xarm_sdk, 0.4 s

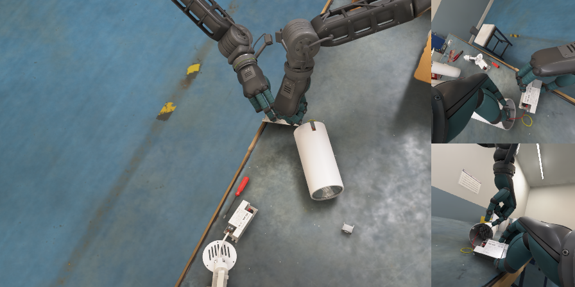R 471 198 34, 35 65 -67, 70 29 65, 34, tips 16 21 124, 24 71 125, 7 70 125, -10 43 56. L 487 267 97, -21 34 -92, -91 27 31, 4, tips 15 -33 124, 16 -61 126, 6 -44 74, -10 -40 66. Base. Camera 1242 498 1352, -42 -27 -87, -42 90 -8
right.set_servo_cartesian([470.9, 197.7, 34.3, 136.0, -21.0, 131.6])
right.set_gripper_position(303)
right.move_thumb(15.7, 21.5, 124.2)
right.move_index(24.1, 70.9, 125.2)
right.move_middle(7.0, 70.4, 124.7)
right.move_ring(-10.0, 43.4, 55.6)
left.set_servo_cartesian([486.6, 266.6, 96.9, 161.3, 14.8, -111.3])
left.set_gripper_position(37)
left.move_thumb(15.4, -33.1, 124.4)
left.move_index(15.7, -61.2, 125.6)
left.move_middle(6.3, -43.5, 74.0)
left.move_ring(-9.9, -40.2, 65.7)
base.move(0.0, 0.0, 0.0)

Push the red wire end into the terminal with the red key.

right.set_servo_cartesian([470.8, 197.7, 34.1, 136.1, -20.9, 131.6])
right.set_gripper_position(169)
right.move_thumb(19.1, 50.8, 115.1)
right.move_index(22.3, 56.1, 121.3)
right.move_middle(6.2, 57.5, 119.8)
right.move_ring(-9.9, 42.8, 55.8)
left.set_servo_cartesian([512.2, 259.0, 98.3, 148.3, 14.4, -125.0])
left.set_gripper_position(41)
left.move_thumb(15.2, -33.1, 124.4)
left.move_index(15.8, -61.3, 125.5)
left.move_middle(6.2, -44.0, 74.3)
left.move_ring(-9.9, -39.9, 66.0)
base.move(0.0, -0.1, 0.0)
